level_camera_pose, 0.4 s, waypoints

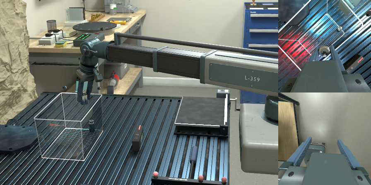R 890 611 1714, 0 100 0, 98 0 -21, 80. L -249 597 1563, -23 94 26, 75 0 67, 31. Camera 821, -1 35 94, 100 4 0
R723653679500600500598500479080 L438649641477594526575500567031

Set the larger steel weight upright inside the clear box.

R723653678500600500598500479080 L419649654489594532595500531000
